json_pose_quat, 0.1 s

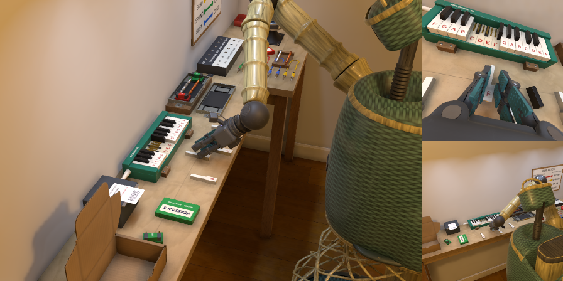R 598 15 38, 72 -8 -69, -11 -99 0, 18. Camera 240 1367 973, 20 -82 -54, -97 -25 3
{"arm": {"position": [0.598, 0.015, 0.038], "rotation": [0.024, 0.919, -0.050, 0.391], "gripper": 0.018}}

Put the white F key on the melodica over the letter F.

{"arm": {"position": [0.602, 0.015, 0.069], "rotation": [0.023, 0.919, -0.048, 0.391], "gripper": 0.009}}
